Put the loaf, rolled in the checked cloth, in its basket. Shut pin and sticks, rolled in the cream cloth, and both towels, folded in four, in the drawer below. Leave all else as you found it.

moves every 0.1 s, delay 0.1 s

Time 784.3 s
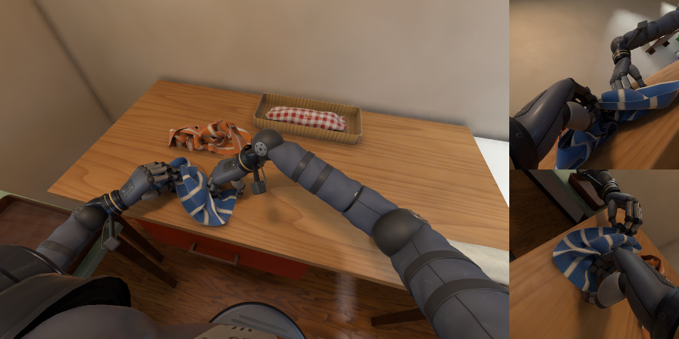C552 R481640331499600501400499503040t515520624i521574625m504575625r488575622l473577610e567600284 L445630334570550550459586471000t516454620i521440624m504441623r488440622l472439609e388609231 E515552

hold
Lt502486494i499512496m500504499r500502500l501502500
Li499512496r500502500l501502500
Li499513496m500504499
R501501500 Lt502485493m501505499r500502500l500502500
R501502500 Li499514495
R500503500 Lt502484492m500505498r500502500l500502500
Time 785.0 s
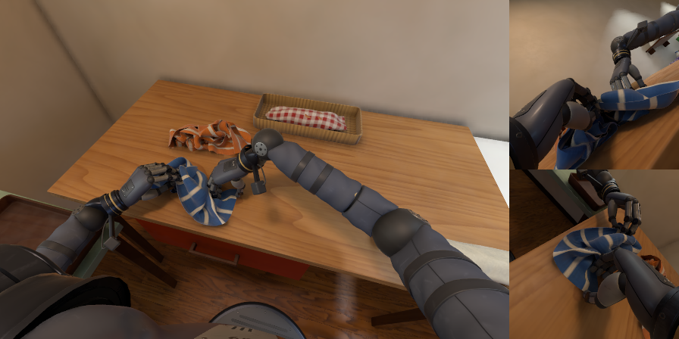C552 R481640331499600501400499503040t515520624i521574625m504575625r488575622l473577610e567600284 L445630334570550550459586471000t516454621i521441625m504443624r488444622l473442610e388609231 E515552

R500504500 Lt502483492i500514495m500505498
R500504500
hold
Li498515495m500506498r500501500l500501500
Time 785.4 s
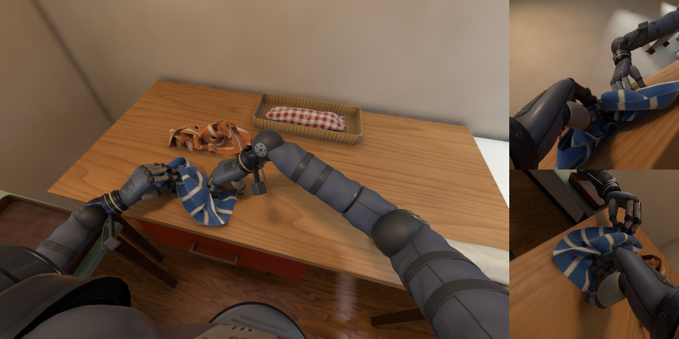C552 R481641331499600501400499503040t515519624i521574625m504574625r488575622l473577610e567600284 L445630335570550551459586471000t517454621i522441625m504443624r488446622l473444610e388609231 E515552

Rr500497500l500498500 Lt501483492
R500503500t501510498i500495499m500497499r500494500l500493500 Lt502482491
Rt502521495i500489498m500494498 Li500515494r500501500
R499503500t502528492i500485497m500492498r500496500 Lt502481491l500501500
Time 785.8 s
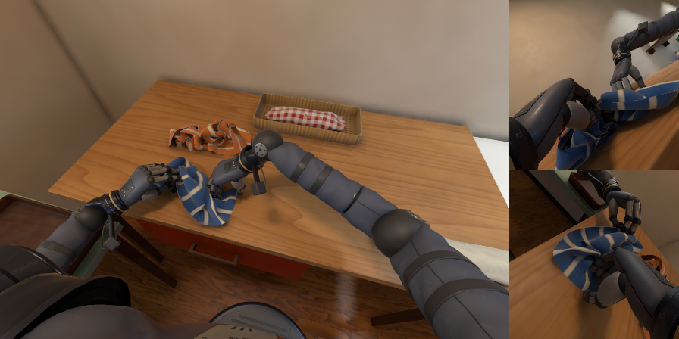C552 R481641331499600501400499503033t516524623i521572625m504573625r488571622l473573610e567600284 L445630335570550551459586471000t516454621i520441625m504444624r488447622l473445609e388609231 E515552

Rt501518495i500489498m500494499r500497500l500497500 Lt502481491
R501502500t500503500i500496500m500496500r500495500l500496500 Lm501506498
R501502500t499494503i500500501m500498501r500494500l500494500 Li498516494
R501503500t499492504i500501501r500495500 Lm501506497r500501500
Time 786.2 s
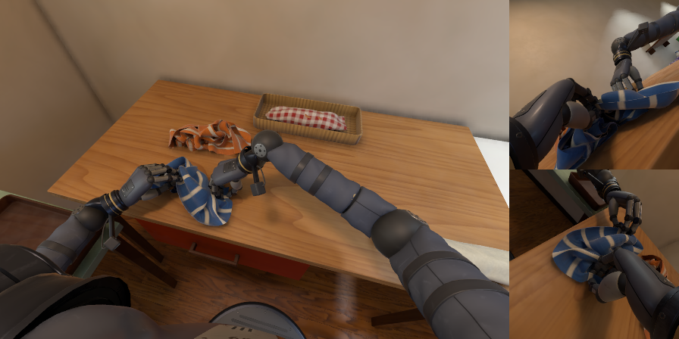C552 R481641331498600501400498503005t516543619i521561623m504565623r488566622l473568610e567601284 L445630335570550551459586471000t517454622i522441626m504444625r488447622l472446609e388609231 E515552

Rt499493503r500496500l500496500
R501504500t500494502i500502501m500500501r500497500l500497500 Lt502480490m500506497
hold
Rt500495501
R500504500i500503501
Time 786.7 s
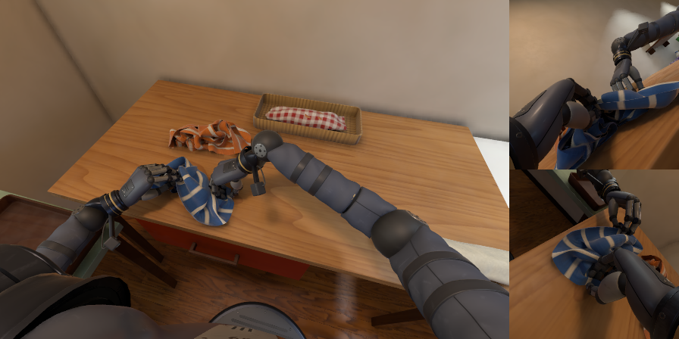C552 R480641331498600501400498503012t516535622i521561624m504564624r488560622l473562610e567601284 L445630335570550550459586471000t516454622i520441626m504444625r488448622l472446609e388609231 E515552

Rt500495502i500505502m500502501r500502500l499502500
R500504500t499492502i500507502m500505501r500507500l499507500
R500503500t499490501i500509501m500506501r500510500l500508500 Ll500501500
R499504500t499492501i500507501m500503501r500506500
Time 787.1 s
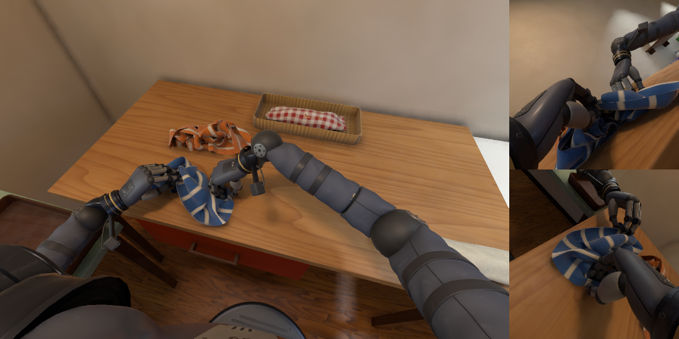C552 R480641331498600501400498503017t515532623i521563624m504566625r488565622l472567610e567601284 L445630335570550551459586471000t516454622i520441626m504444625r488448622l472446609e388609231 E515552

Rt500493501i500505501m500502501
R499503500t500494501i500504501
hold
Rt500497501r500497500l500498500
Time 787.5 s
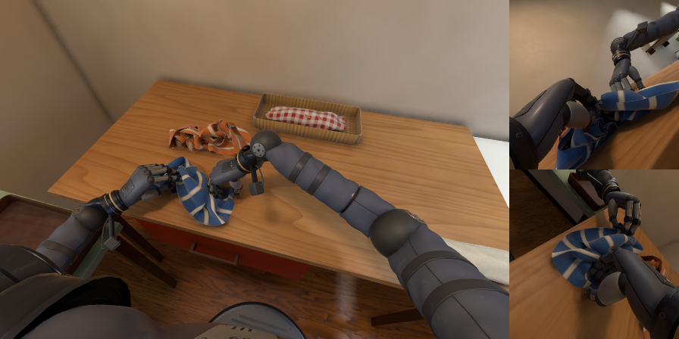C552 R479641331498600501400498503026t515526624i521567625m504568625r488569622l473570610e566600284 L445630335570550551459586471000t516454622i520441626m504444625r488448622l472447609e388609231 E515552

R499504500t501510498i500496499m500498499r500494500l500495500
Rt502520495i500490498m500495499
R498503500t503528490i500486496m500493497
Rt502520492i500489497m500494498r500498500l500498500
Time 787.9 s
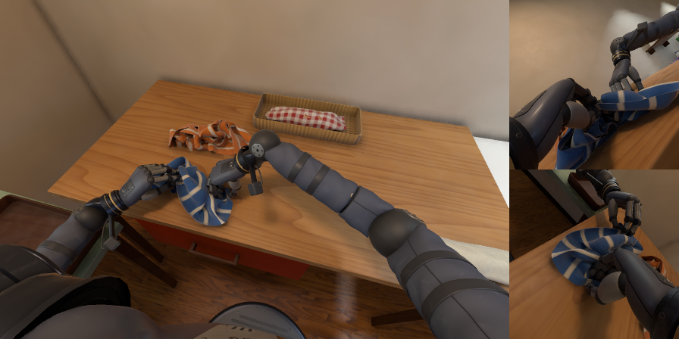C552 R479641331498600501400498503009t516539621i521562624m504564624r488563622l473566610e566600284 L445630335570550551459586471000t516454622i520441626m504444625r488448622l472447609e388609231 E515552

R499502500t501511496i500492498m500495499r500497500l500497500
Rt501507497i499493498m500497500l500497500
R499503500t500505499i499494499r500497500l500497500
Rt500501501i500496500m500499501l500497500
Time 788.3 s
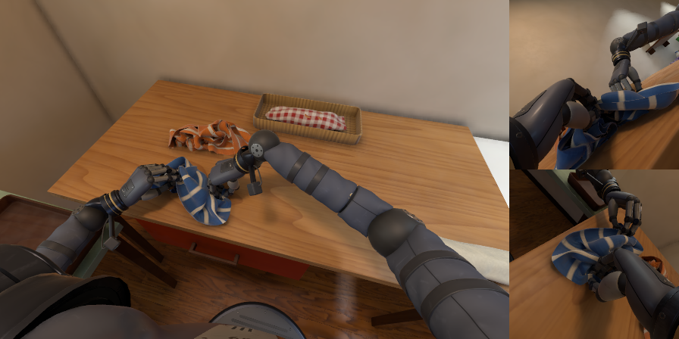C552 R479641331498600501400498503000t516545619i521559623m504560623r488560622l473563610e565600285 L445630335570550550459586471000t516454622i520441626m504444625r488448622l472447609e388609231 E515552

Rt500497502i500498500m500500501r500498500
Rt500496502i500499500r500498500l499497500
Rt500496502i500500501m500500501r500497500
R500504500t500497502i500501501r500498500
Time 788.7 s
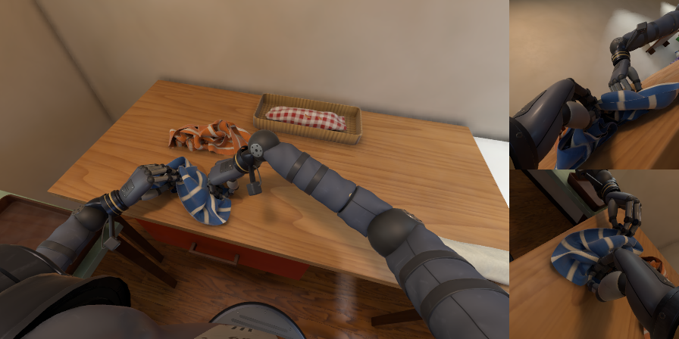C552 R478641331498600501400498503003t516541622i521558624m504560624r488558622l472559610e565600285 L445630335570550550459586471000t516454622i520441626m504444625r488448622l472447609e388609231 E515552

Rt500496501i500502501m500501501r500501500l500501500
R500504500t499495501i500504501m500502501r500504500l500504500
Rt499493501i501505501m500503501r500506500l500506500
R499504500t499500501i501500501m500498501r500495500l500496500
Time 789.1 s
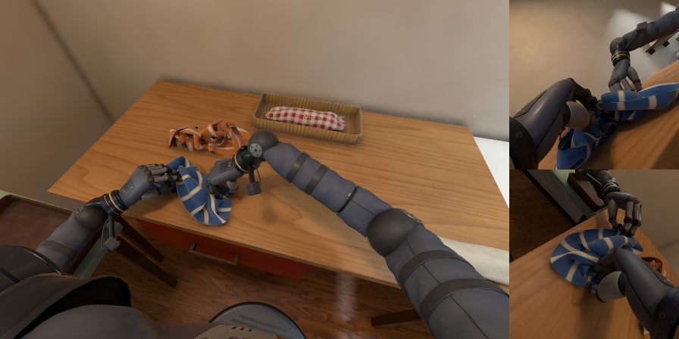C552 R478641331498600501400498503006t516537623i520557624m504559624r488559622l472561610e565600285 L445630335570550551459586471000t516454622i520441626m504444625r488448622l472447609e388609231 E515552

R498504500m500497501r500495500
R497504500i500499501m500497501r500494500l500493499
Rt500504500i500498501m500496500r500494500l500493499
Rt500505500i500497501m500495500l500494500
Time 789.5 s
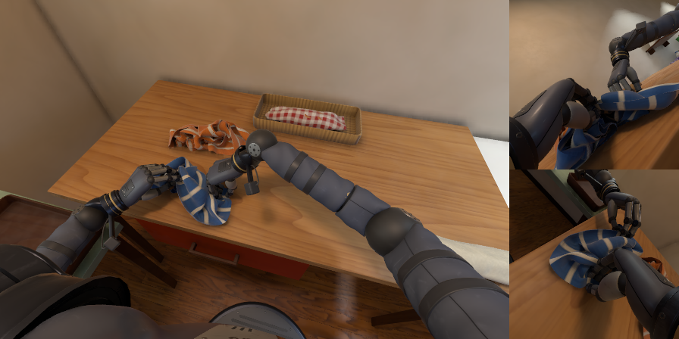C552 R477641331499600501400499503006t515535624i521556625m504556625r488554622l472556609e564600285 L445630335570550551459586471000t516454622i520441626m504444625r488448622l472447609e388609231 E515552

R499504500t500505500i500496500m500495500r500494500l500495500
Rt500506500i500495500m500495500l501497500
Rt500508499i500494499m500495499
Rt500503499i500493499m500495500
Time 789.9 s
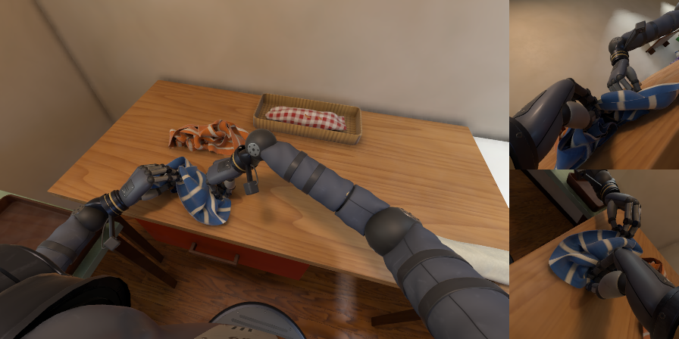C552 R477640331499600501400499503001t515536626i521553626m504551626r488548622l472550609e564600285 L445630335570550551459586471000t516454622i520441626m504444625r488448622l472447609e388609231 E515552

Rt501511497i499494498m500497499
Rt502522492i498489496m500495497
Rt503533486i498485493m501493495
Rt504535484i498484492m501492495
